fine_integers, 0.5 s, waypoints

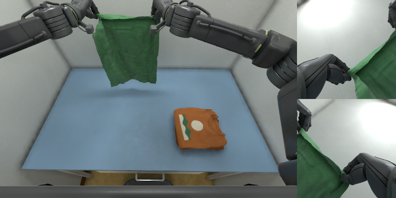R 691 -22 1267, 66 24 -71, 67 24 70, 0, tips 12 32 105, 18 43 106, 4 42 106, -10 38 102, -23 40 92. L 693 205 1267, 69 -15 -71, -69 16 -71, 0, tips 10 -35 105, 21 -38 104, 2 -43 106, -11 -38 103, -23 -39 92. Base. Head 0 55. Camera 128 1 1498, 58 0 -82, 0 -100 0
69141,-2197,126700,14715,20943,8585,0,1238,3163,10500,1784,4270,10568,393,4224,10604,-1027,3787,10248,-2293,3990,9213,69267,20483,126750,-15818,19761,-8164,0,1030,-3521,10514,2123,-3848,10421,236,-4276,10614,-1086,-3772,10253,-2278,-3934,9215,0,0,0,-4,9512

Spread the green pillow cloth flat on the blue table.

75795,-2341,123457,14703,20918,8602,0,1417,4820,9896,1635,3398,10272,382,3786,10348,-1027,3780,10248,-2299,3984,9212,75942,20401,123546,-15817,19738,-8177,0,1431,-5347,9814,1649,-3145,10033,358,-3718,10334,-1085,-3765,10253,-2270,-3931,9214,13,-9,-1,0,9513
